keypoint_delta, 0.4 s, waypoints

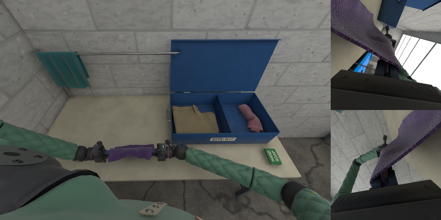R -116 748 329, -100 2 -2, 2 99 -14, 12. L -264 750 326, 100 2 2, 2 -99 14, 10. Base. Head 20 49. Camera 860, 0 76 65, 100 0 0

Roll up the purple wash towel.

R500515497500515491502506510 L500514498501516491499507508 B500500500
